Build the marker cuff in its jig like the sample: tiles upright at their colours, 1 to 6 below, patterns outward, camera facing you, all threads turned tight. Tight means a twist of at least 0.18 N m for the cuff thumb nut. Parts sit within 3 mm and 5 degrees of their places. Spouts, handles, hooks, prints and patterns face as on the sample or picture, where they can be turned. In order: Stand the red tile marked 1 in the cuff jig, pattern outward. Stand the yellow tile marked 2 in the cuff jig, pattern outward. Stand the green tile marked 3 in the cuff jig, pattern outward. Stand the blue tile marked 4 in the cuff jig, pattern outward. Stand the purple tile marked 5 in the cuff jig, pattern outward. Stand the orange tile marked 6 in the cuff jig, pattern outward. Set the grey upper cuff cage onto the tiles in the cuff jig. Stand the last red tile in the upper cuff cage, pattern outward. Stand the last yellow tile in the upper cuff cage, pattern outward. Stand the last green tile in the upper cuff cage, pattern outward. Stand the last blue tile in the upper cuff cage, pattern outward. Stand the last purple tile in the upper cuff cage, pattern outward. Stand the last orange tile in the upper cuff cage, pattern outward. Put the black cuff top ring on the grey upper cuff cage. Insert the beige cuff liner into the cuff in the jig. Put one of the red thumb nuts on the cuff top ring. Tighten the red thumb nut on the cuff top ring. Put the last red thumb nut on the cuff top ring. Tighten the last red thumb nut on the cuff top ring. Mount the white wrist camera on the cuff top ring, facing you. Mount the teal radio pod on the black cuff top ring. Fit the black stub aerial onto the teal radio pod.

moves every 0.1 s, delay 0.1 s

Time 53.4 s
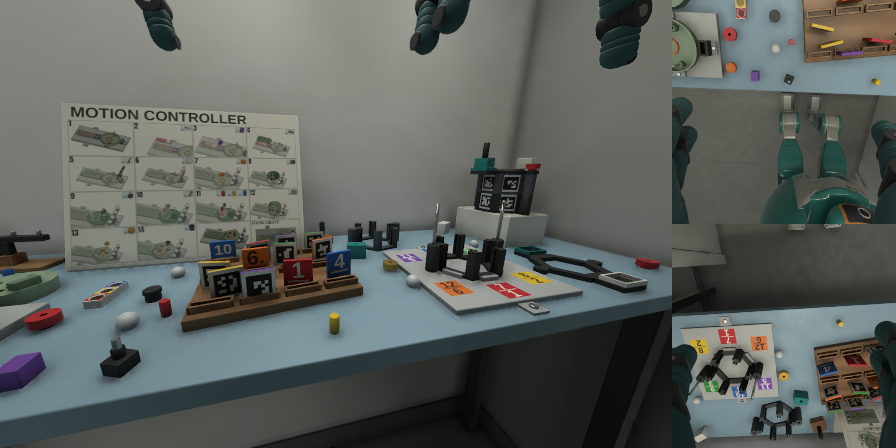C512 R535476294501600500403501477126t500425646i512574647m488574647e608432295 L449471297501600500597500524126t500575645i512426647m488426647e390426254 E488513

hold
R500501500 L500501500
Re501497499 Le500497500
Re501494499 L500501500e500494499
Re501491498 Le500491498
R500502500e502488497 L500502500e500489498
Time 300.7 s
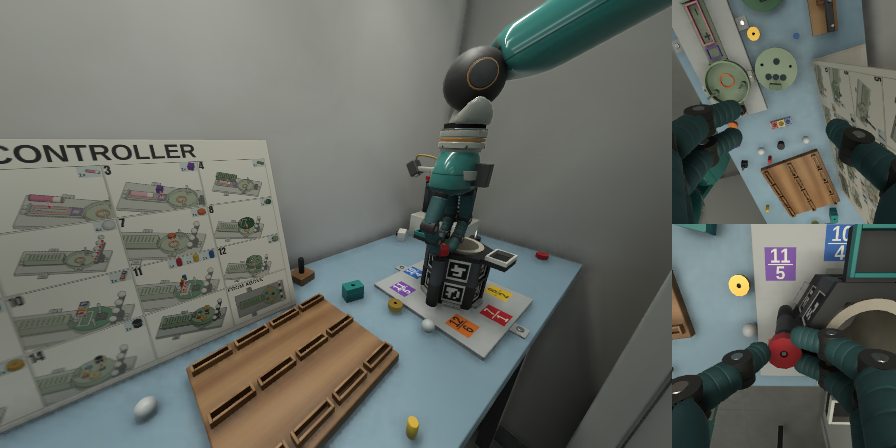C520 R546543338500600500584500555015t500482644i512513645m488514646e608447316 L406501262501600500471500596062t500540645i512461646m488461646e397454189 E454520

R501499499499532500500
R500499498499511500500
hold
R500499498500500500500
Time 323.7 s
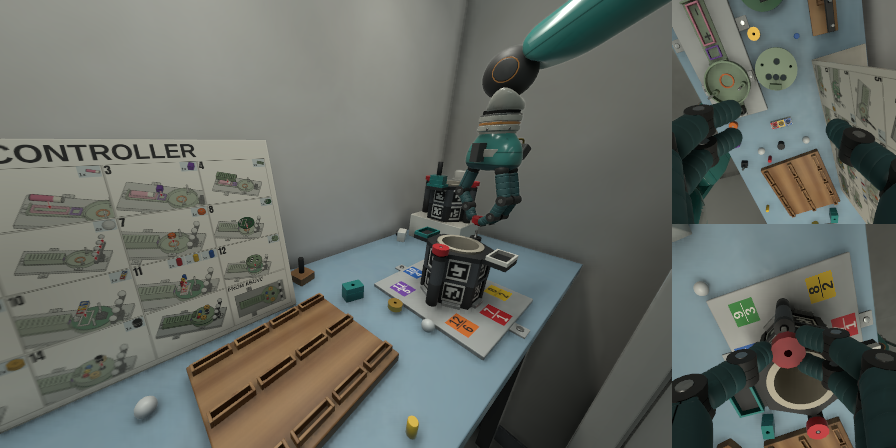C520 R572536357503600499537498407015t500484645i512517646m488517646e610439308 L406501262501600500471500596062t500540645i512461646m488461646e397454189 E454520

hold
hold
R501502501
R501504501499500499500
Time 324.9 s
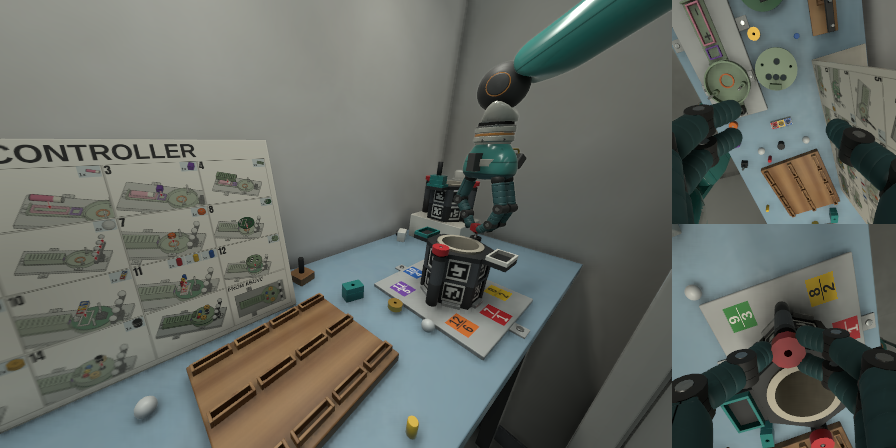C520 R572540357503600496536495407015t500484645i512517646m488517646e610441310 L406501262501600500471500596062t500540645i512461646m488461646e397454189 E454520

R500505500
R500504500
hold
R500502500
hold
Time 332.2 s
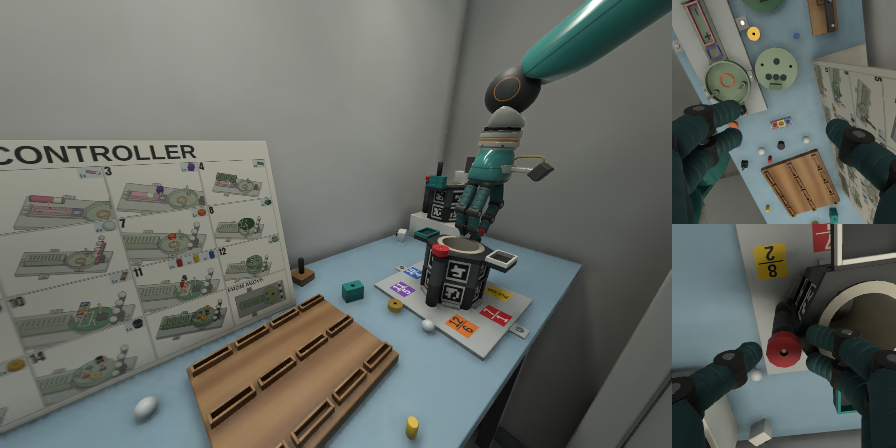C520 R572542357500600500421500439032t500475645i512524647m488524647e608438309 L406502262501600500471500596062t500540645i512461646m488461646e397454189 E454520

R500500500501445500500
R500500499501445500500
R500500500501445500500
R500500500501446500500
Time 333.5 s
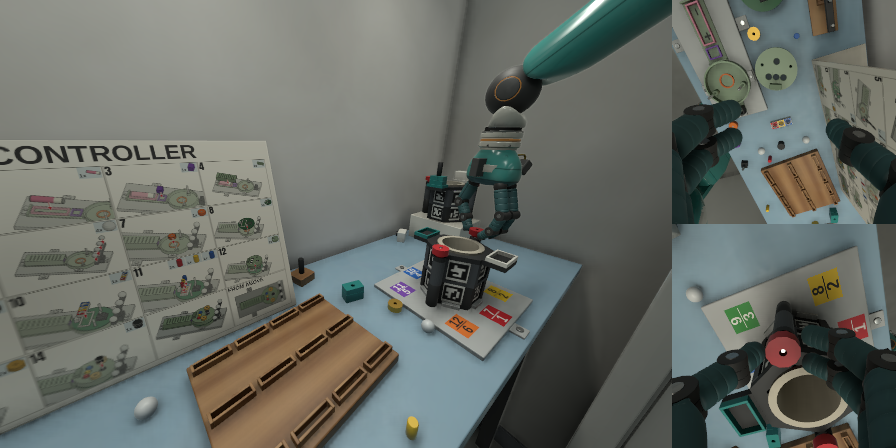C520 R572542356500600500530500405025t500478645i512520647m488520647e609439309 L406502262501600500471500596062t500540645i512461646m488461646e397454189 E454520

R500501500499544500500t500499500i500494500m500495500
R501500500499552500500t500499500i500494500m500495500
R500500500499555500500t500504499i500498499m500498500
R499500500499555500500t500513496i500493497m500492497
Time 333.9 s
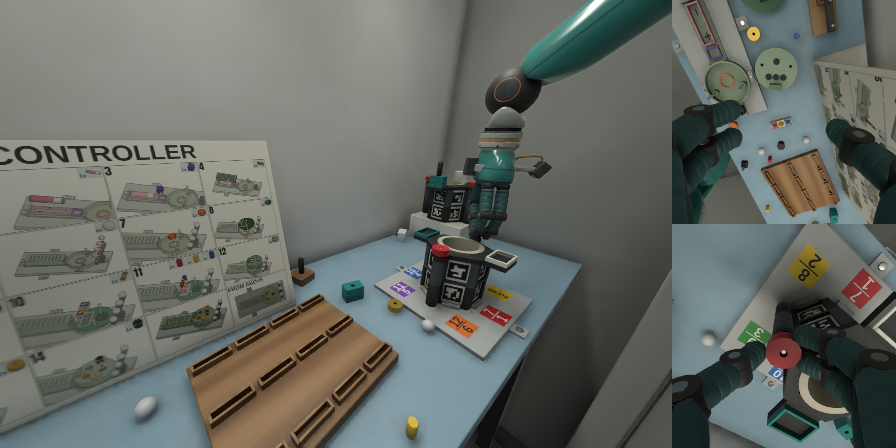C520 R573542356500600500468500405020t500478646i512514647m488516647e609439309 L406502262501600500471500596062t500540645i512461646m488461646e397454189 E454520

R500500501499555500500t500520492i500487494m500486494
R500500501499556500500t500523490i500484493m500483493
R500500500499556500500m500483493
R499499500499555500500i500484493
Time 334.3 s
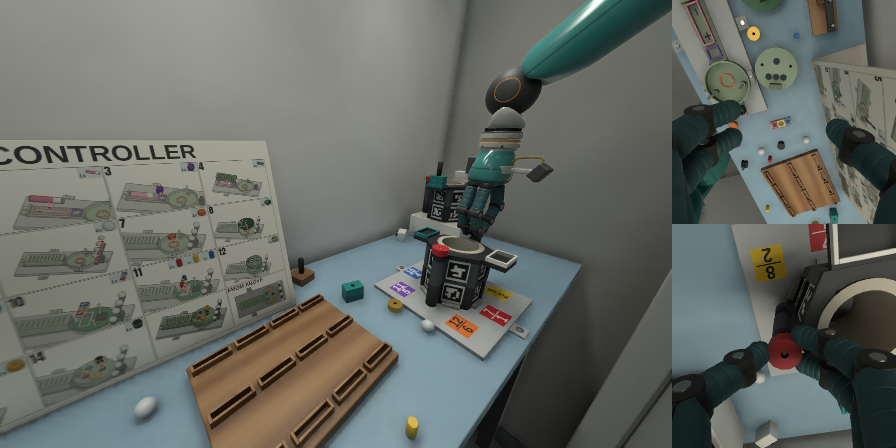C520 R573543356500600500408500461015t500482645i512513646m488515647e608438309 L406502262501600500471500596062t500540645i512461646m488461646e397454189 E454520

R499499500499555500500
R500500501499556500500
R500499501499556500500
R500499501499555500500
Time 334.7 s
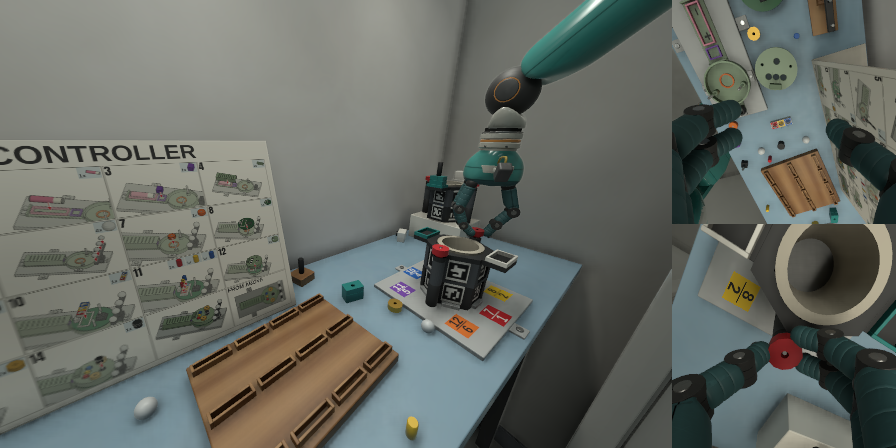C520 R572543356500600500410500543014t500482645i512513646m488515647e607437310 L406502262501600500471500596062t500540645i512461646m488461646e397454189 E454520

R500500501499555500500
R500499500499555500500
R501499500499556500500
R501500500499556500500
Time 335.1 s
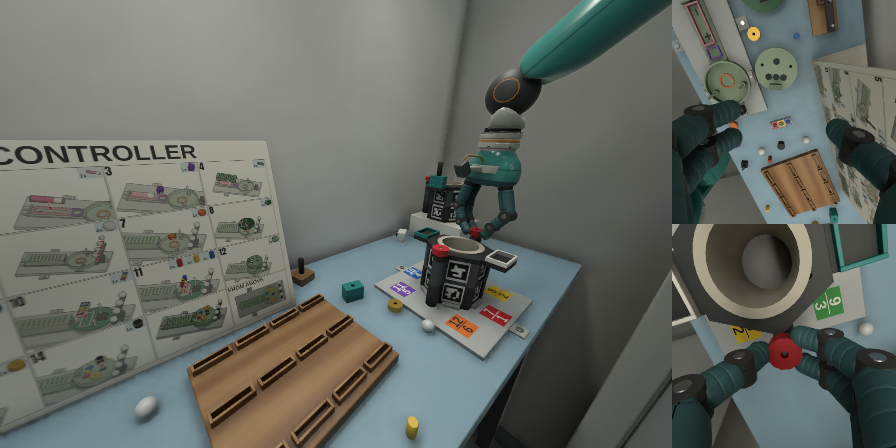C520 R572543356500600500472500596014t500482645i512513646m488515647e606436310 L406502262501600500471500596062t500540645i512461646m488461646e397454189 E454520

R501499500499555499500
R501499500499555499500e499499500
R501500500499556500500
R501499500499556500500
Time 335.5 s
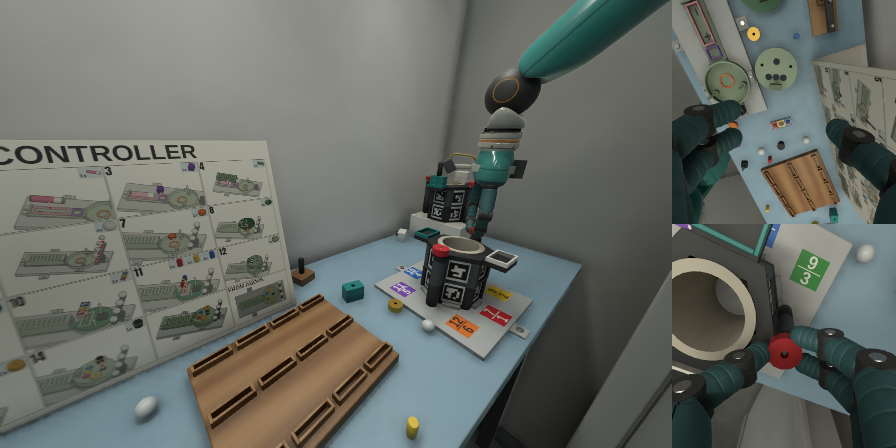C520 R572543357500600500553500585014t500482645i512513646m488515646e605435310 L406502262501600500471500596062t500540645i512461646m488461646e397454189 E454520

R501499499499555500500
R501500499499555500500
R501500499499555500500
R501499499499554500500
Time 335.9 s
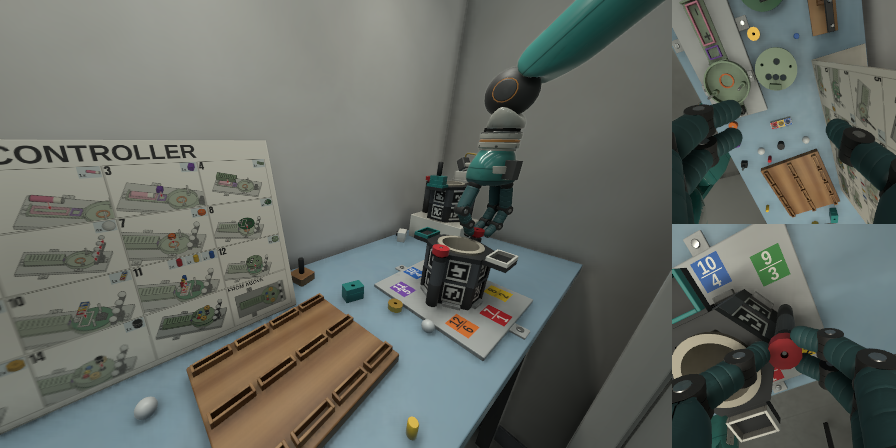C520 R572543357500600500599500516014t500482645i512513646m488515646e603433310 L406502262501600500471500596062t500540645i512461646m488461646e397454189 E454520

R500499499499537500500
R500500499500515501500
R500499499500503501500
hold
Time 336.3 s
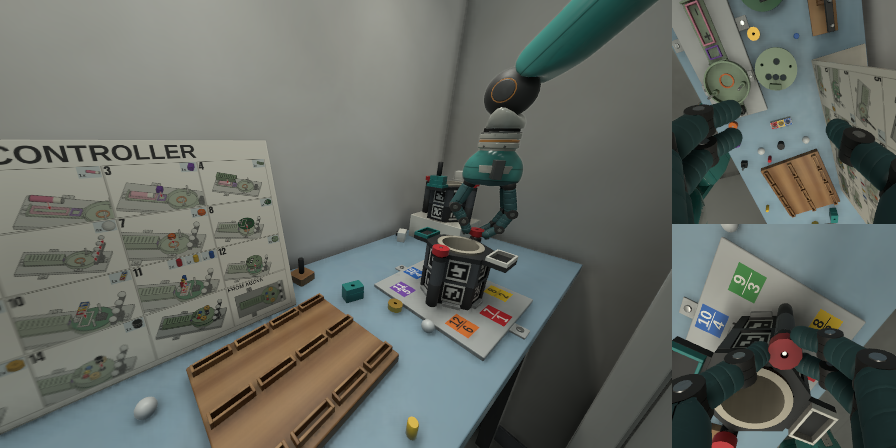C520 R572543357500600500593500463014t500482645i512513646m488515646e601432311 L406501262501600500471500596062t500540645i512461646m488461646e397454189 E454520

Rt500518492i500487494m500486494
R500499499500499500500t500508497i500494498m500494498
Rt500499500i500501500m500501500
R500500499500496500500t500498500i500502500m500502500
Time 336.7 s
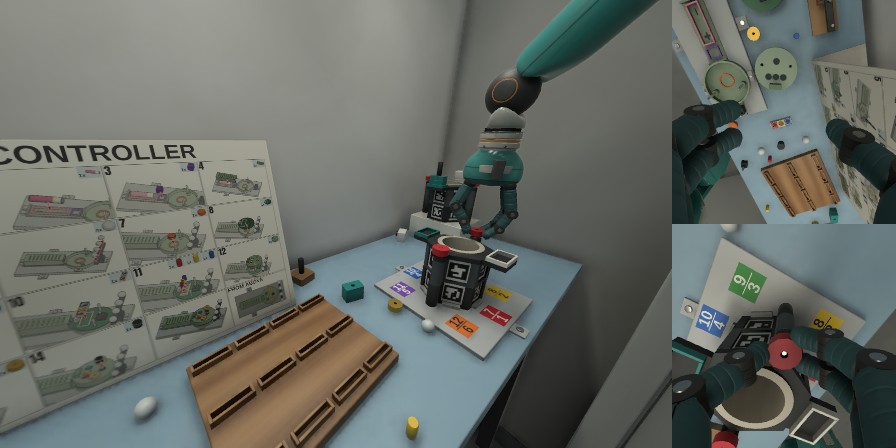C520 R572542355500600500593500462015t500482645i512513646m488515647e600431308 L404501262501600500472500596062t500540645i512461646m488461646e395453189 E454520

R500500499500491500500t500498500i500503500m500503500
R500500499500480500500t500497500i500504500m500504500
R500500500501467500500t500494500i500510500m500507500
R500500500501456500500t500493499
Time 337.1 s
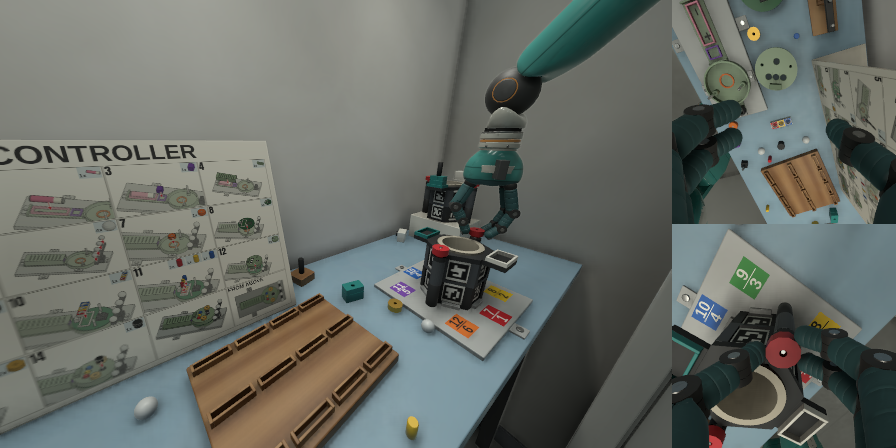C520 R573543356500600500598500479022t500478646i512516646m488518647e602433311 L406502262501600500471500596062t500540645i512461646m488461646e397454189 E454520

R500499500501450500500t500497500i500506500
R500499500501447500500t500501500i500502500
R500500500501446500500t500502500
R500500500501446500500
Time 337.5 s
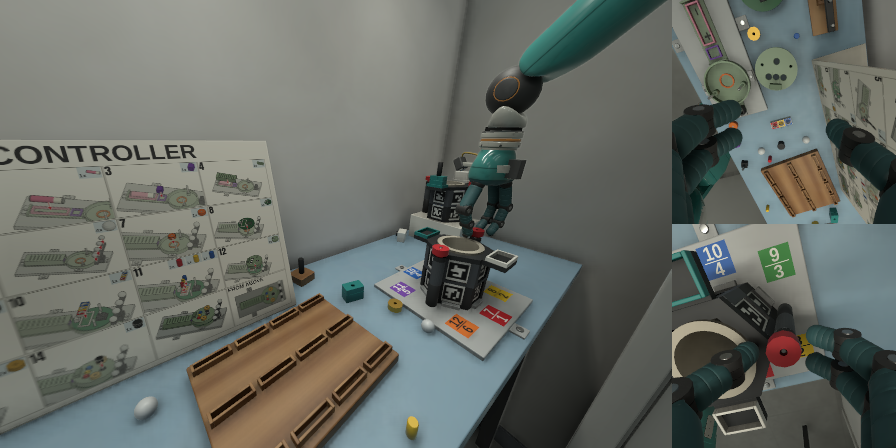C520 R573542357500600500587500550034t500473646i512524647m488524647e604434310 L406502262501600500471500596062t500540645i512461646m488461646e397454189 E454520

R500500501501446500500
R500500501501445500500
R500500500501445500500
R500499500501446500500
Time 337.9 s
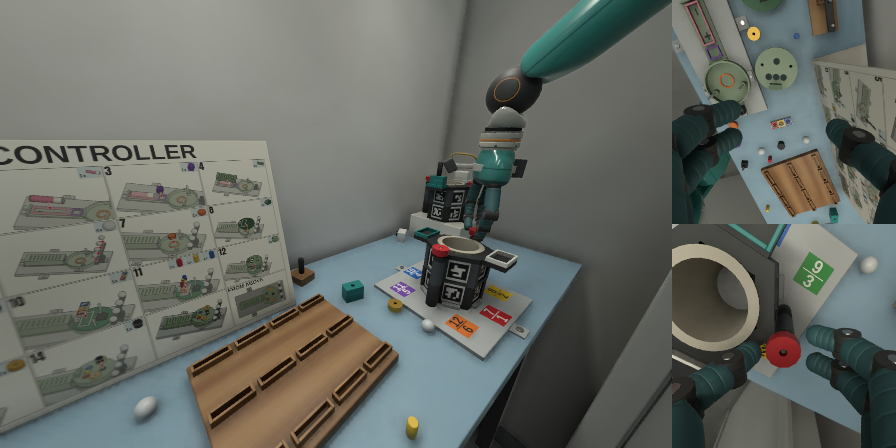C520 R573542357500600500522500598032t500474645i512524647m488524647e606436310 L406502262501600500471500596062t500540645i512461646m488461646e397454189 E454520

R500500500501446500500
R500500500501446500500
R500500500501446499500
R500500500501446499500
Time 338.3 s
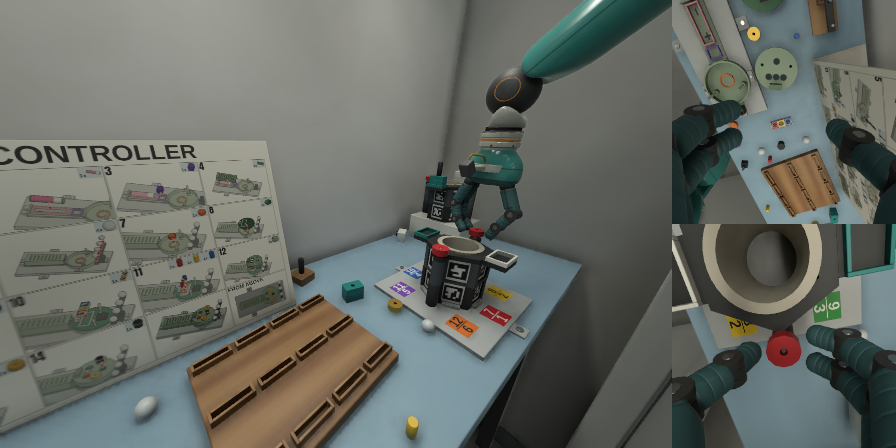C520 R573542357500600500443500582032t500475645i512524647m488524647e607437309 L406502262501600500471500596062t500540645i512461646m488461646e397454189 E454520

R500500500501446500500
R500500500501446500500
R500500500501446500500
R500500500501446500500
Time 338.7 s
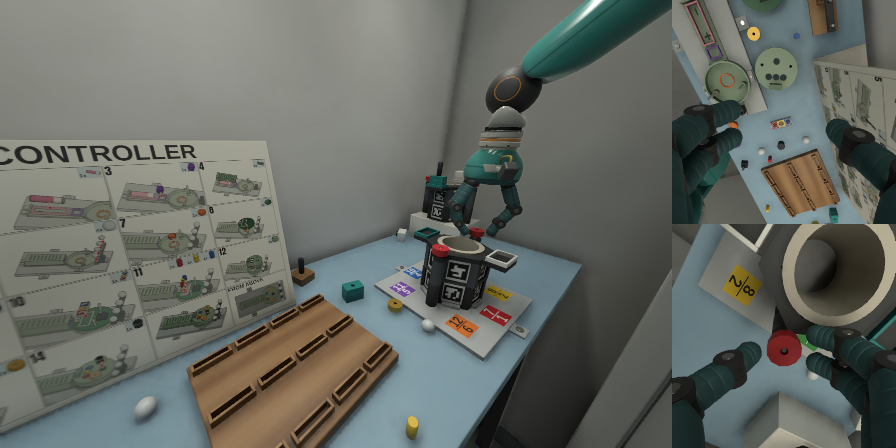C520 R573542357500600500401500514032t500475645i512524647m488524647e608438309 L406502262501600500471500596062t500540645i512461646m488461646e397454189 E454520

R500500500501446500500
R500500500501446500500
R500500500501446500500
R500500500501446499500
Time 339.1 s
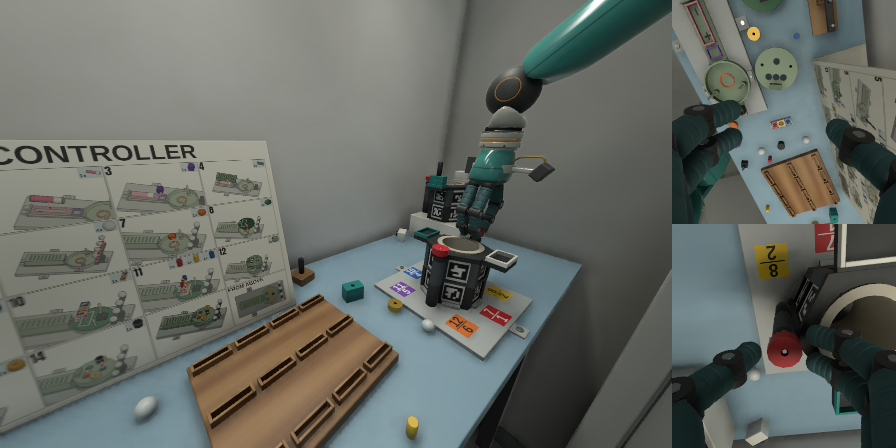C520 R572542357500600500423500437032t500475645i512524647m488524647e609438309 L406502262501600500471500596062t500540645i512461646m488461646e397454189 E454520

R500500500501446500500
R500500500501446500500
R500500500501447500500
R500500500501464500500
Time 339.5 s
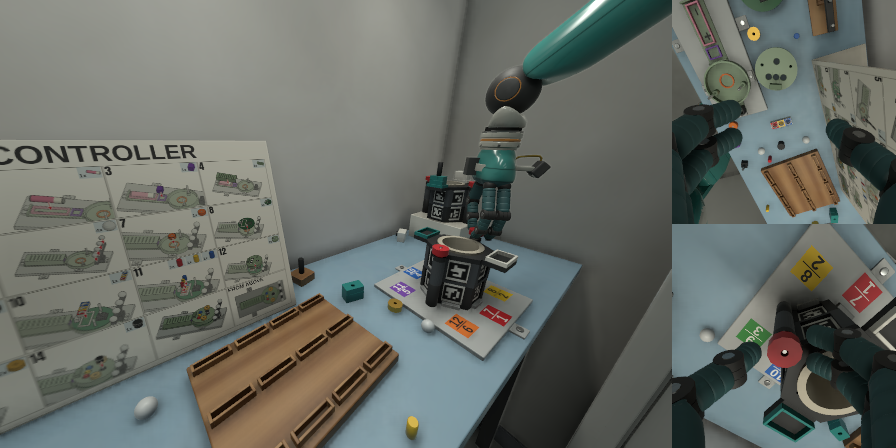C520 R573542357500600500494500400032t500475645i512524647m488524647e609439309 L406502262501600500471500596062t500540645i512461646m488461646e397454189 E454520

R500500500501486500500
hold
hold
R500500500500504500500t500502500i500498500m500497500
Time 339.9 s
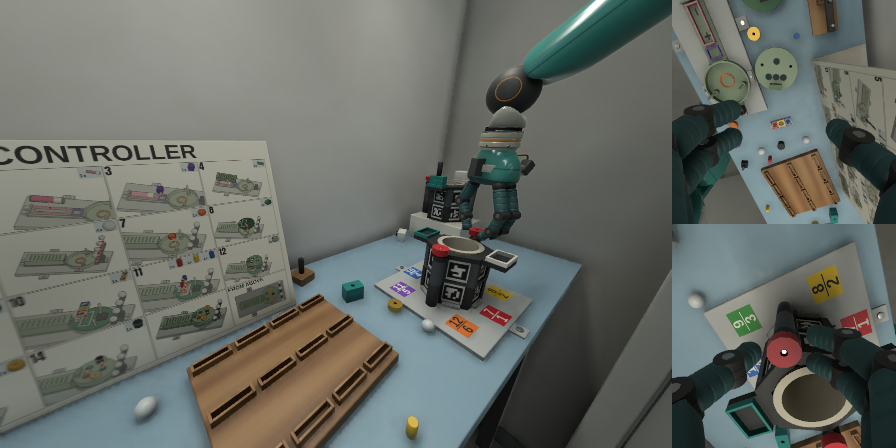C520 R573542357500600500526500403032t500475645i512524647m488524647e610439309 L406502262501600500471500596062t500540645i512461646m488461646e397454189 E454520

R500500500499510500500t500505500i500495500m500495500
R500500500499523500500m500495500
R500501500499536500500t500505500i500495500m500495500
R500501500499545500500t500505500i500495500m500495500
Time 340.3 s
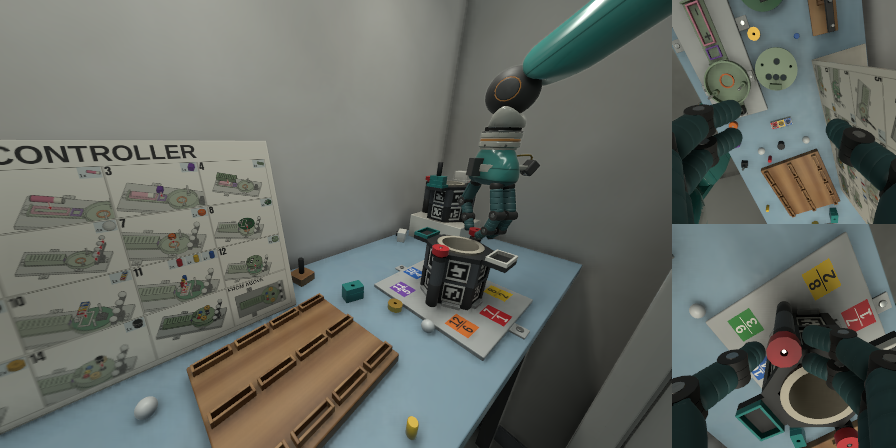C520 R573542357500600500508500400025t500478645i512521647m488520647e609439309 L406502262501600500471500596062t500540645i512461646m488461646e397454189 E454520

R500500500499551500500t500499500i500495500m500495500
R500500500499554500500t500499500i500495500m500495500
R500500500499555500500i500498500m500497500
R500500500499554500500t500510497i500495498m500494498
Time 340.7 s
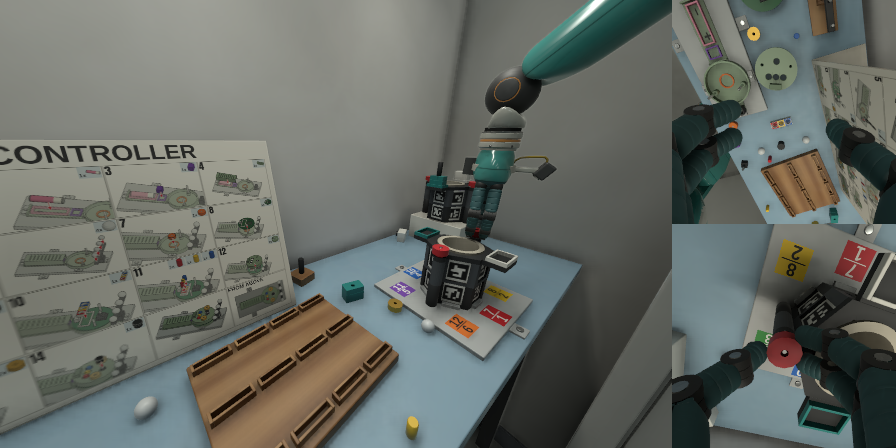C520 R573543357500600500438500422019t500479646i512516647m488516647e609439309 L406502262501600500471500596062t500540645i512461646m488461646e397454189 E454520

R500500501499554500500t500518494i500490496m500489495
R500500501499555500500t500523490i500485493m500484492
R500499500499554500500t500520491m500484493
R500499500499554500500t500521490i500484493m500484493
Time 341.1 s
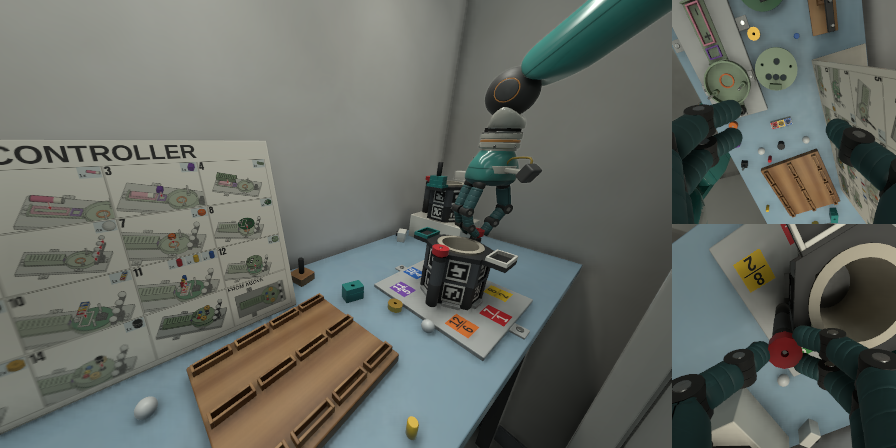C520 R573543357500600500400500493015t500482645i512514646m488514646e608438310 L406502262501600500471500596062t500540645i512461646m488461646e397454189 E454520

R500499500499555500500t500520491
R500499501500554500500
R500499501500554500500
R500499501499554500500
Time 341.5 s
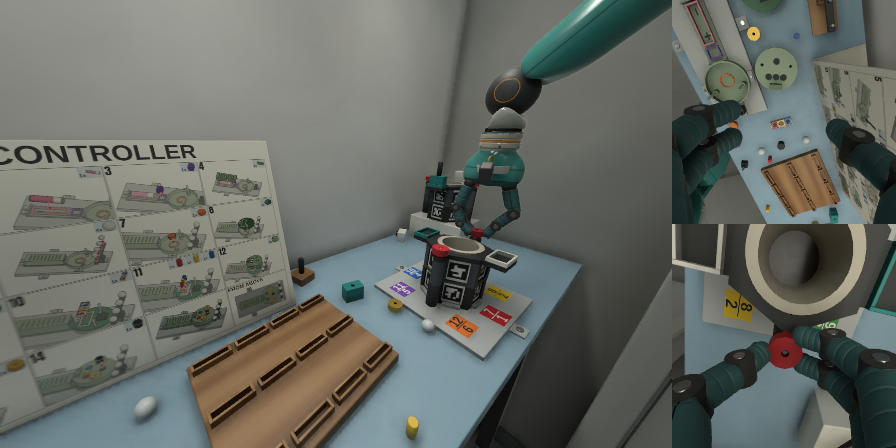C520 R573543356500600500427500568014t500483645i512514646m488514646e607437310 L406501262501600500471500596062t500540645i512461646m488461646e397454189 E454520

R500499501499554500500
R500499501499555500500
R500499501499555500500
R500499501499554500500
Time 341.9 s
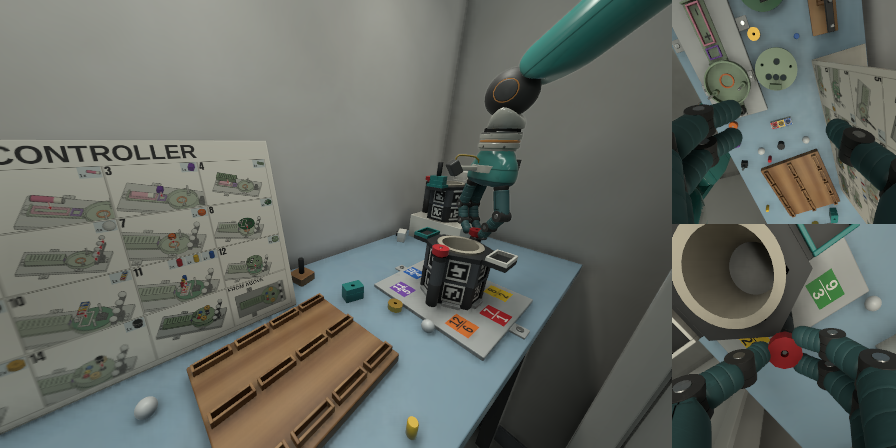C520 R572543356500600500501500600014t500482645i512514646m488514646e605436310 L406501262501600500471500596062t500540645i512461646m488461646e397454189 E454520

R500499501500554500500
R501499501500554500500
R501499500499554500500e499498500
R501499500499555500500
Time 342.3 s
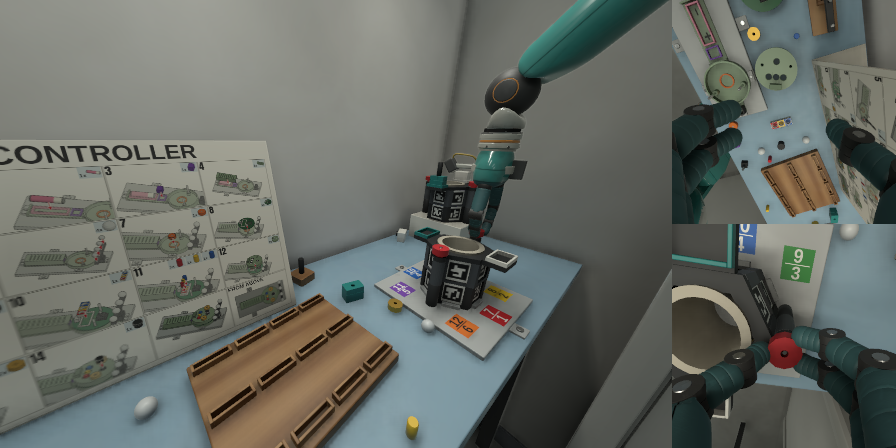C520 R572543357500600500574500567014t500482645i512514646m488514646e604434310 L406501262501600500471500596062t500540645i512461646m488461646e397454189 E454520

R501499500499555500500
R501499500499554500500
R501499500499550500500
R501499500500531500500
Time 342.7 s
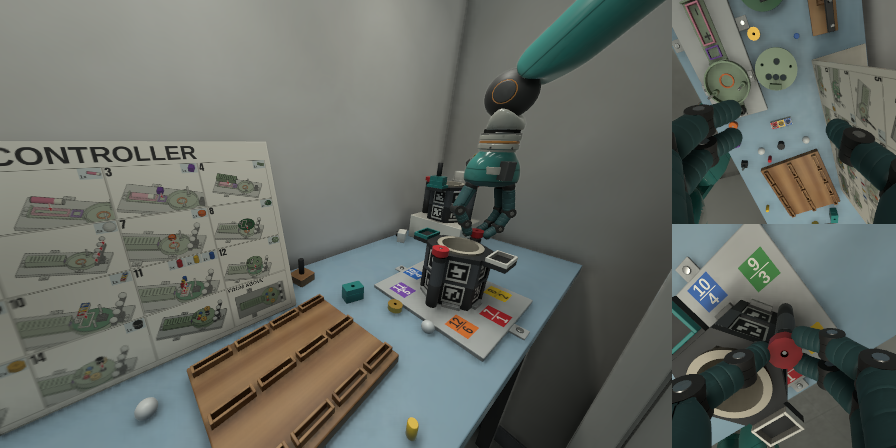C520 R572543357500600500600500490014t500482645i512514646m488514646e602434311 L406502262501600500471500596062t500540645i512461646m488461646e397454189 E454520

R501499500500511500500
hold
hold
Rt500511496i500492497m500492497
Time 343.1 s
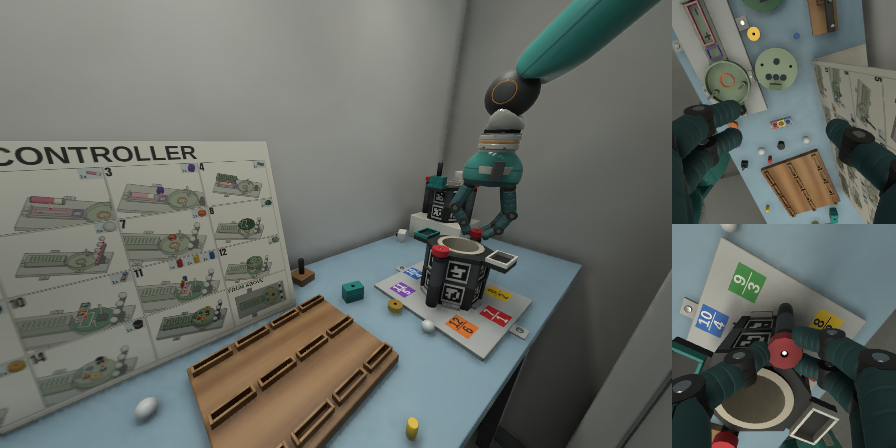C520 R572543357500600500593500463014t500482645i512514646m488514646e602433311 L406502262501600500471500596062t500540645i512461646m488461646e397454189 E454520

R501499500500498500500t500499500i500499500m500499500
R500499500500495500500t500499500i500501500m500501500
R500500500500490500500t500498500i500503500m500503500
R500500500501477500500t500498500i500504500m500504500
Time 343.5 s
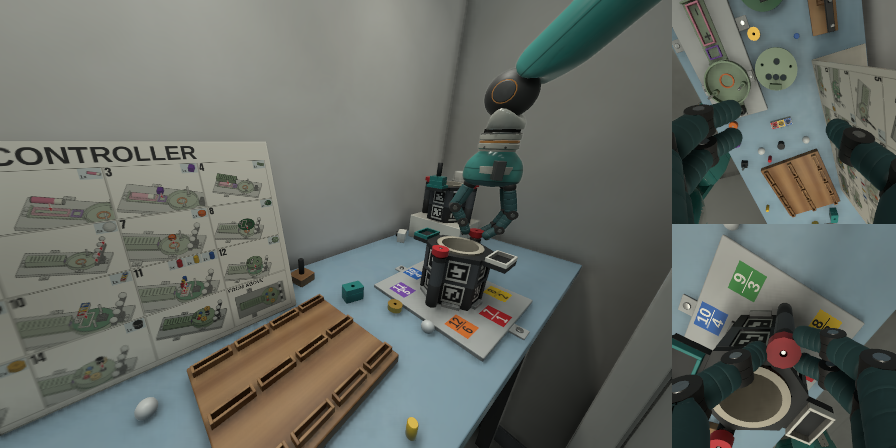C520 R573543357500600500595500468018t500480646i512515646m488515647e602433311 L406502262501600500471500596062t500540645i512461646m488461646e397454189 E454520

R500499500501464500500t500494500i500508500m500509500
R500499500500454500500m500509500
R500500500500449500500t500497500m500506500
R500500500501446500500i500503500m500502500
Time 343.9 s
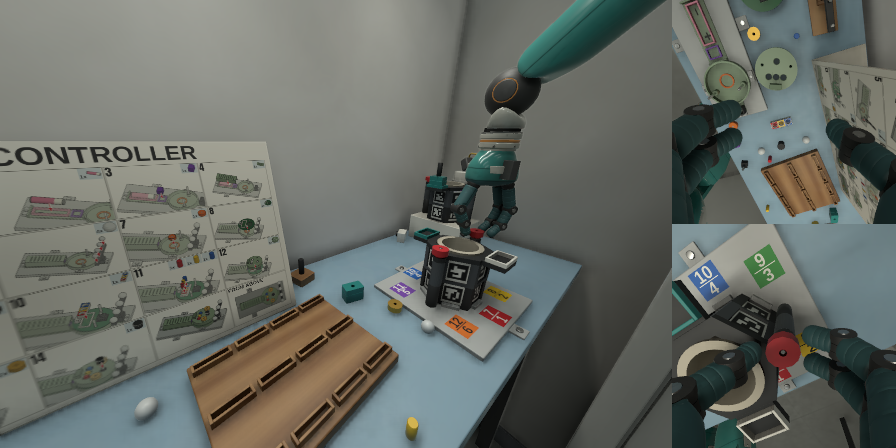C520 R573543357500600500597500525031t500474646i512522646m488523646e603434310 L406502262501600500471500596062t500540645i512461646m488461646e397454189 E454520

R500500499501445500500
R500500499501446500500
R500500500501446500500
R500500500501446500500
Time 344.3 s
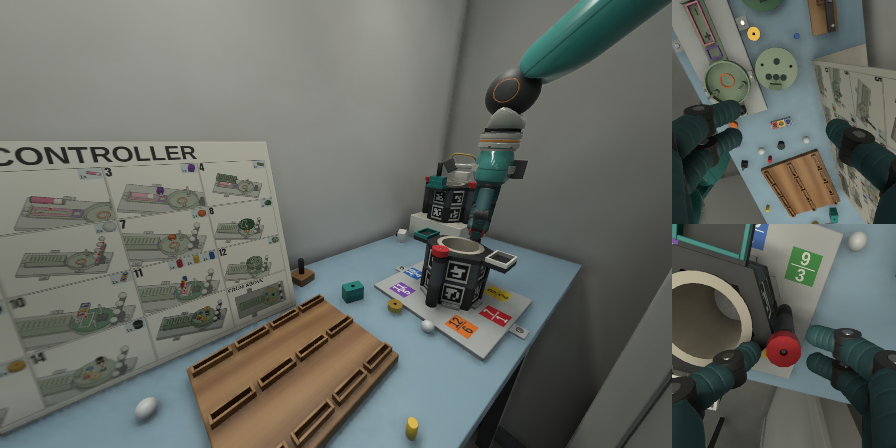C520 R573543357500600500547500588033t500474646i512524646m488524647e605435310 L406502262501600500471500596062t500540645i512461646m488461646e397454189 E454520

R500500500501446500500
R500499500501446500500
R500499500501446500500
R500500500501446500500
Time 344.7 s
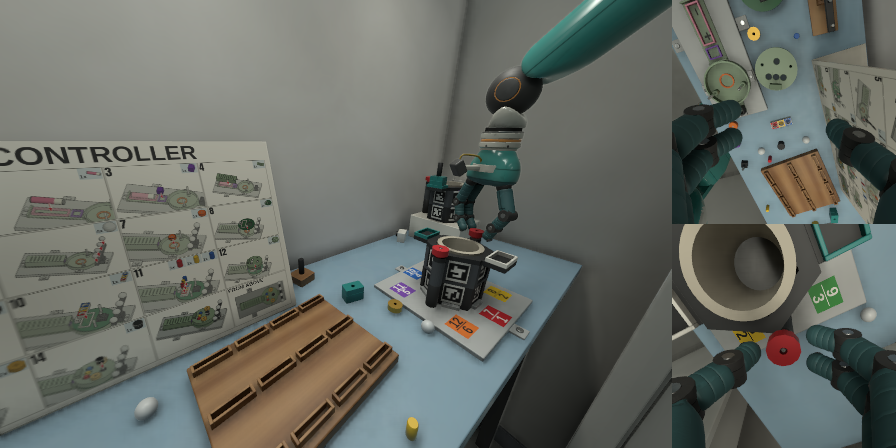C520 R573542357500600500467500594033t500474646i512524646m488524647e607436309 L406502262501600500471500596062t500540645i512461646m488461646e397454189 E454520

R500501500501445499500
R499500500501445499500
R500500500500446500500
R500500500501446500500
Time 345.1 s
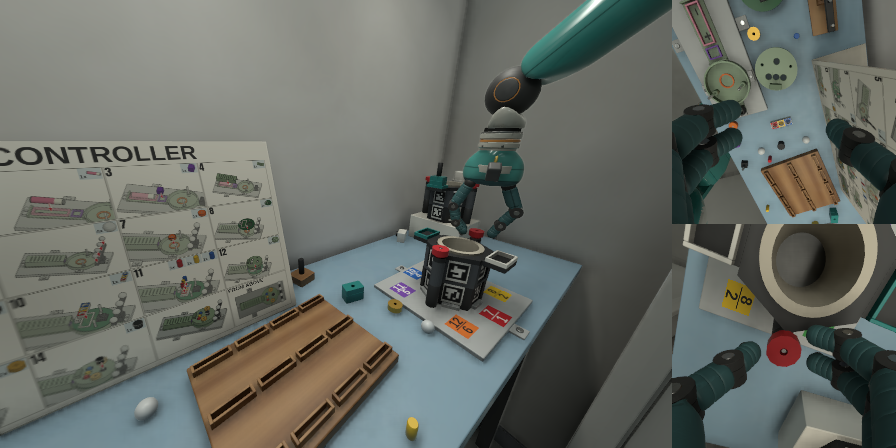C520 R572543357500600500408500539033t500474646i512524646m488524647e608438309 L406502262501600500471500596062t500540645i512461646m488461646e397454189 E454520

R500500500501446500500
R500499500501446500500
R500500500501446500500
R500500500501446500500
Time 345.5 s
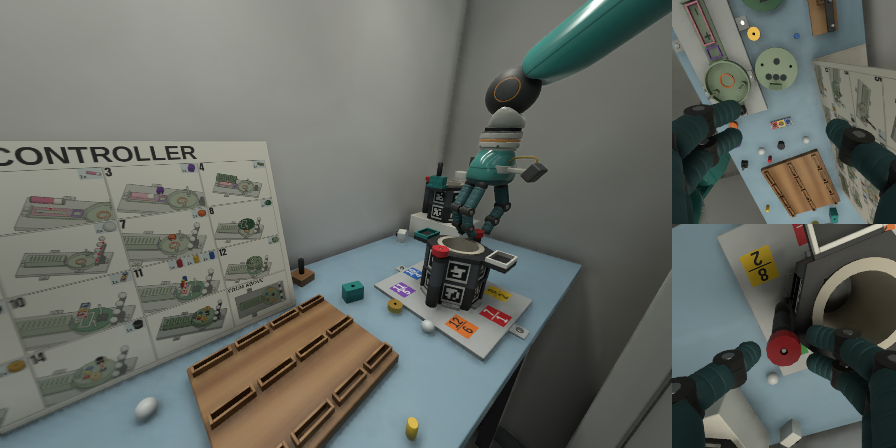C520 R572542357500600500409500459033t500474646i512524646m488524647e608438309 L406502262501600500471500596062t500540645i512461646m488461646e397454189 E454520

R500500500501446500500
R500500500501446500500
R500500500501445500500
R500500500501445500500
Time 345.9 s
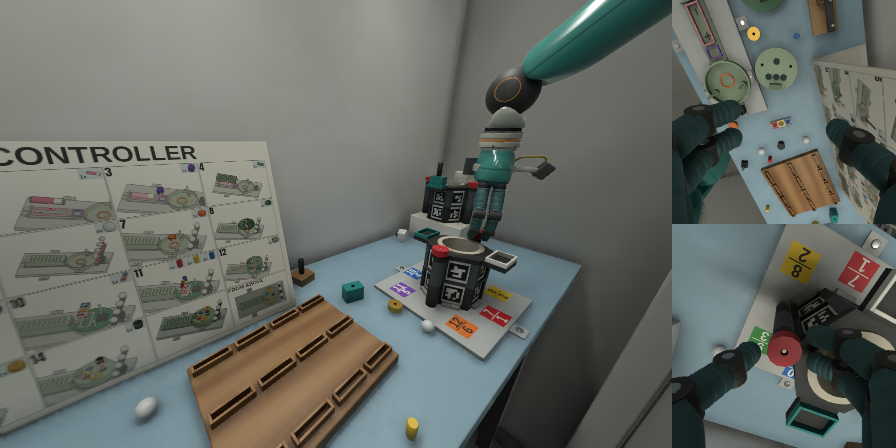C520 R573543357500600500468500405033t500474646i512524646m488524647e609439309 L406502262501600500471500596062t500540645i512461646m488461646e397454189 E454520

R500500500501450500500
R500500500501469500500
R500500500501489500500
hold
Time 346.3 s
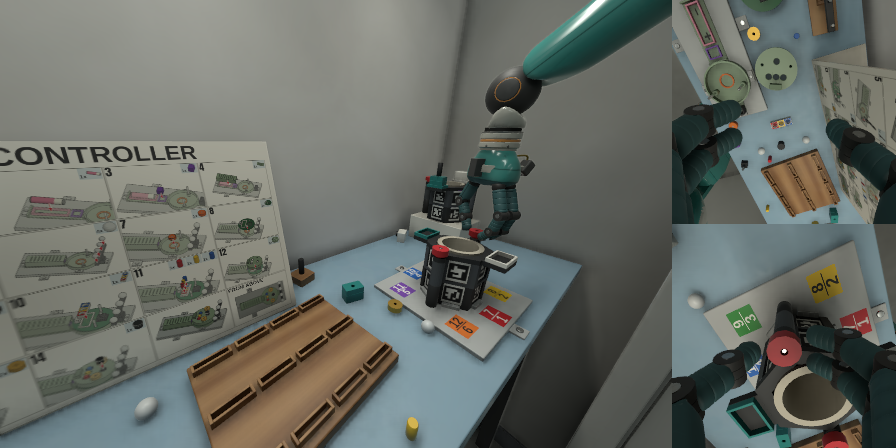C520 R573543357500600500527500404033t500474646i512524646m488524647e610440309 L406502262501600500471500596062t500540645i512461646m488461646e397454189 E454520

hold
R500500500500504500500t500506500i500496500m500495500
R500501500499510500500
R500501500499523500500t500506499i500496500m500495500
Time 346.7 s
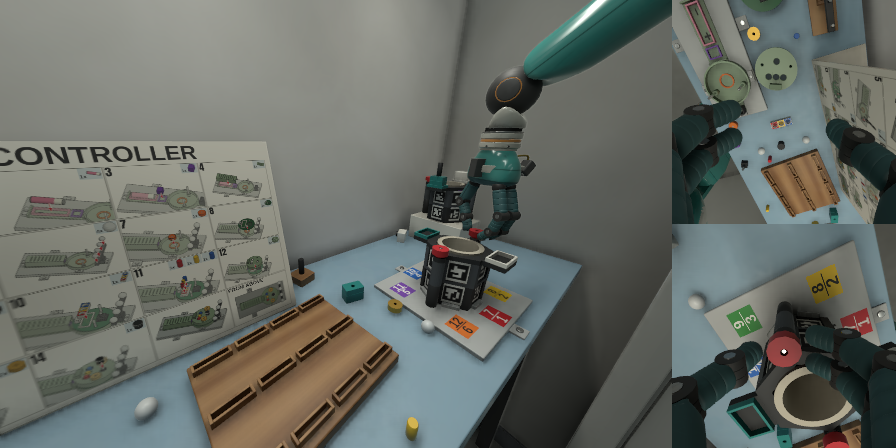C520 R573543357500600500523500403028t500477646i512523646m488522647e610439309 L406502262501600500471500596062t500540645i512461646m488461646e397454189 E454520

R500501500499536500500t500506500i500496500m500495500
R500501500499545500500t500501500i500496500m500495500
R500500500499551500500i500496500m500495500
R500500500499554500500i500496500m500495500
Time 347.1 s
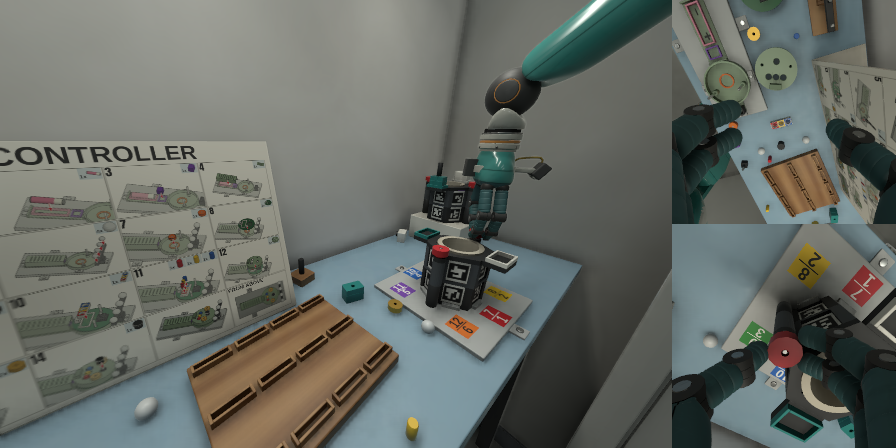C520 R573543357500600500466500406020t500480646i512518646m488517647e609439309 L406502262501600500471500596062t500540645i512461646m488461646e397454189 E454520

R500500500499555500500i500501500m500495500
R500500500499555500500t500506498i500498499m500497499
R501500500499554500500t500515494i500492497m500492496
R500500500499554500500t500522491i500486495m500486494
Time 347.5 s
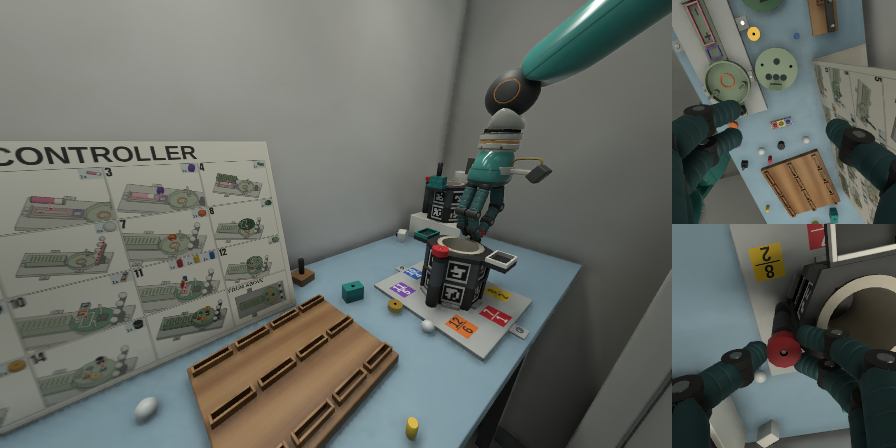C520 R573543357500600500408500462018t500481646i512517646m488514647e608439310 L406502262501600500471500596062t500540645i512461646m488461646e397454189 E454520

R500500500499554500500t500521490i500485494m500484493
R499499500499554500500t500521491i500485494
R499499500499555500500t500520491
R499499500499555500500
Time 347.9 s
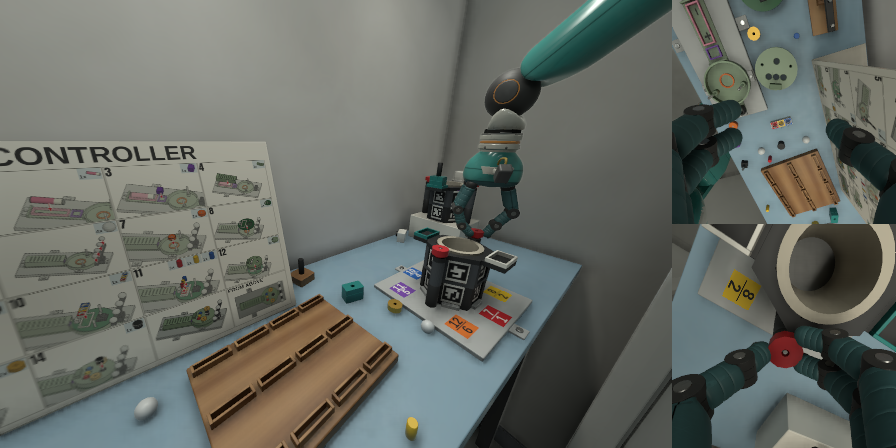C520 R573543357500600500409500542015t500483645i512515646m488514646e607438310 L406502262501600500471500596062t500540645i512461646m488461646e397454189 E454520

R499499500499554500500
R499499501499554500500
R499499501499555500500
R500499501500555500500
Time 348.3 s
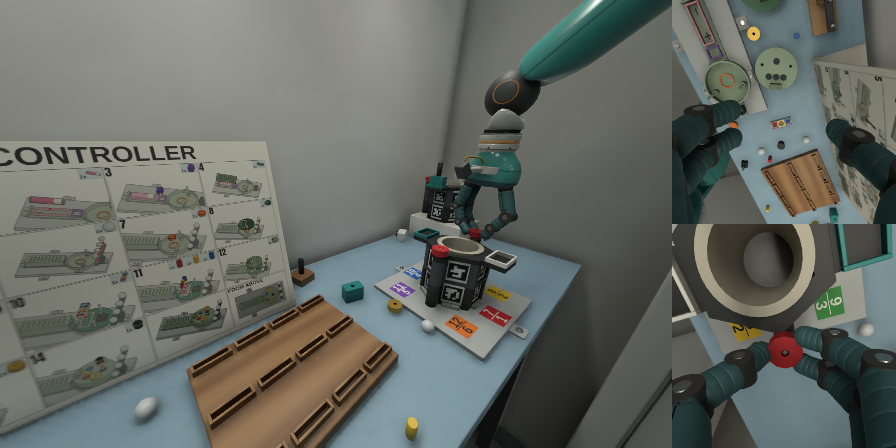C520 R573543356500600499470501595015t500483645i512515646m488514646e606437310 L406502262501600500471500596062t500540645i512461646m488461646e397454189 E454520

R500499501500554500500
R500499501499554500500
R500499501499554500500e499500500
R500499501499554500500
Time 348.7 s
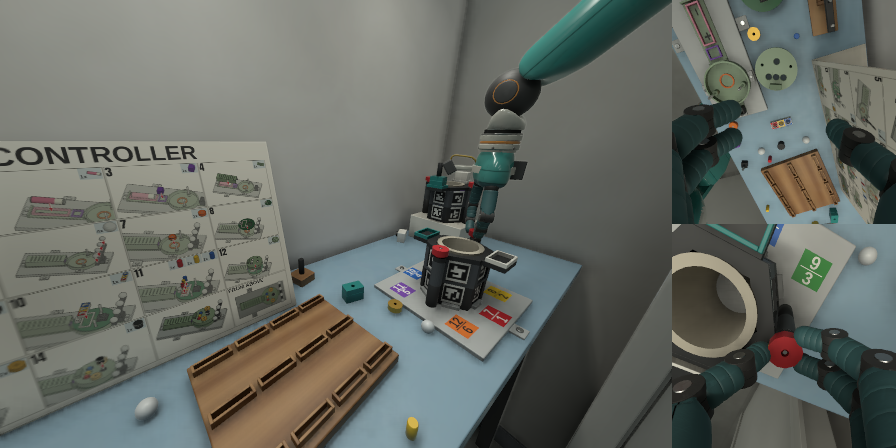C520 R573543356500600500550500587015t500483645i512515646m488514646e605436310 L406502262501600500471500596062t500540645i512461646m488461646e397454189 E454520

R500499501499555500500
R501499501499555500500
R501499501499554500500
R501499501500554500500
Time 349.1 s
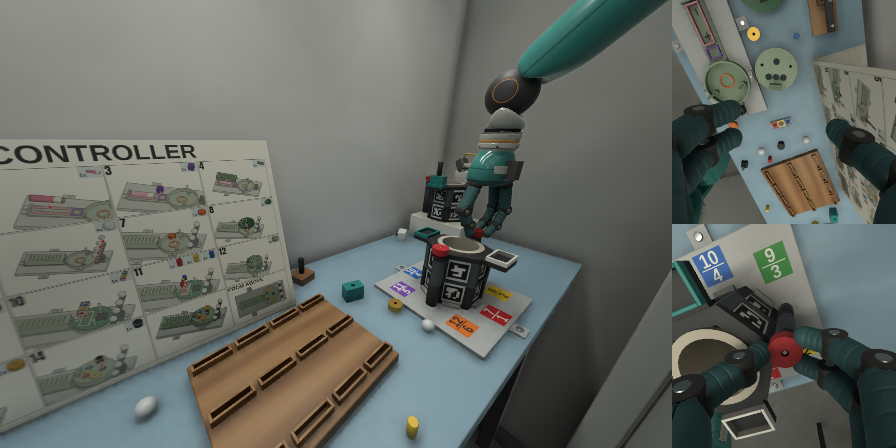C520 R572543356500600500598500522015t500483645i512515646m488514646e604434310 L406501262501600500471500596062t500540645i512461646m488461646e397454189 E454520

R501499501500551500500
R501499500499532500500
hold
hold
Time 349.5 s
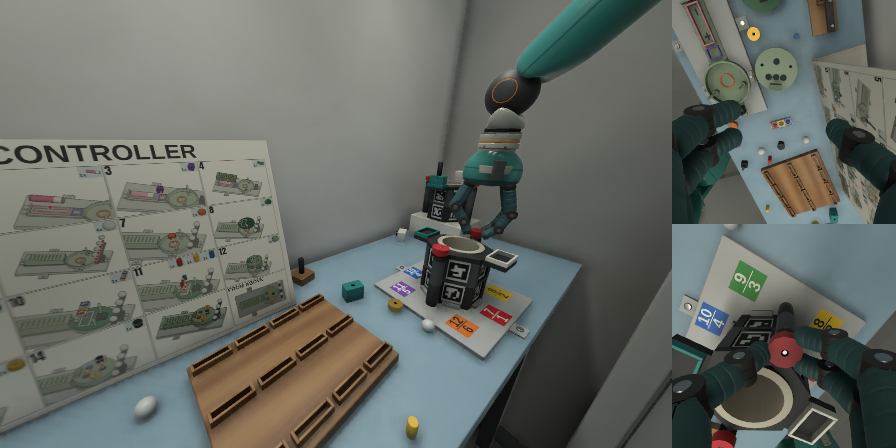C520 R572543357500600500593500464015t500483645i512515646m488514646e602433311 L406501262501600500471500596062t500540645i512461646m488461646e397454189 E454520

R501499500
Rt500516493i500489496m500488495
Rt500505498i500496499m500496499
R501499500500498500500t500499500i500501500m500501500
R501499500500495500500t500498500i500502500m500502500
R500500500501490500500t500498500i500503500m500504500
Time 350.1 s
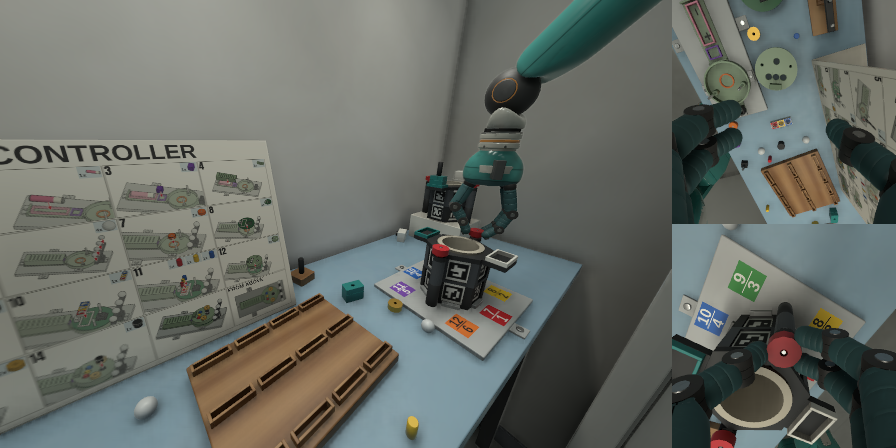C520 R572543357500600500594500465018t500480646i512516646m488515646e602433311 L406501262501600500471500596062t500540645i512461646m488461646e397454189 E454520

R500500500501478500500t500497500i500504500m500504500
R500500500500464500500t500495500i500506500m500509500
R500500500500454500500m500507500
R500500500501449500500t500498500i500504501
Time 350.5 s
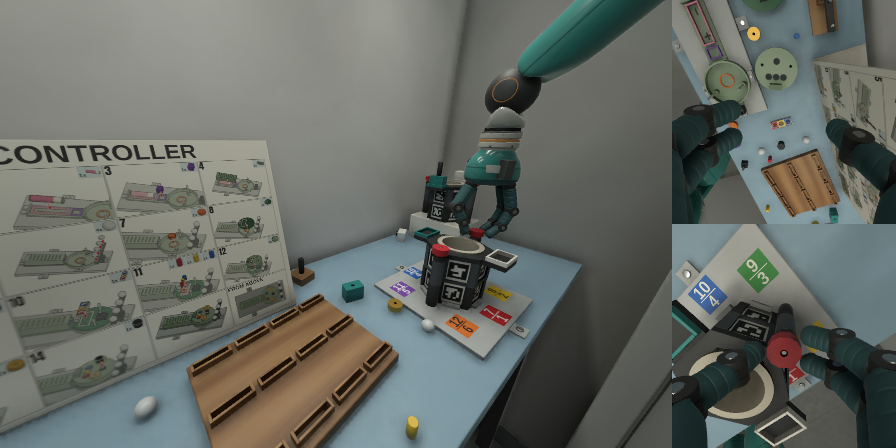C520 R573542357500600500600500506028t500476646i512521646m488521646e603434310 L406502262501600500471500596062t500540645i512461646m488461646e397454189 E454520

R500499500501447500500
R500500499501446500500
R500500500501446500500
R500500500501445500500
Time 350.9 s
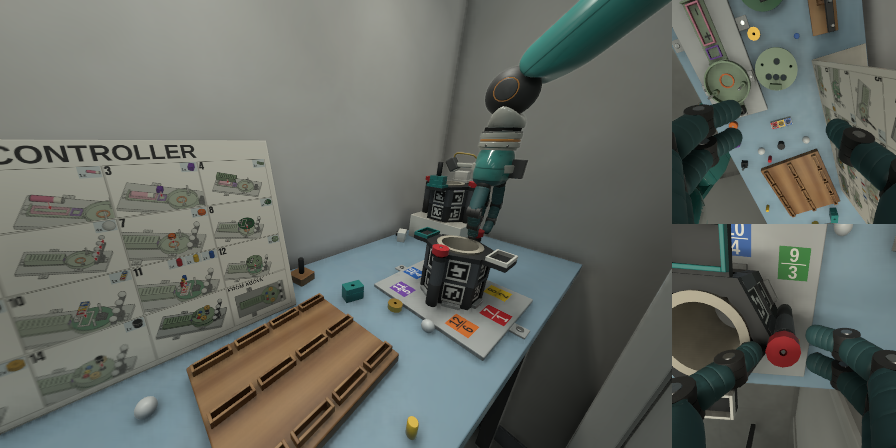C520 R573542357500600500564500577032t500475646i512524647m488524646e605435310 L406502262501600500471500596062t500540645i512461646m488461646e397454189 E454520

R500499500501446500500
R500499500501446500500
R500500500501446500500
R500500500501446500500
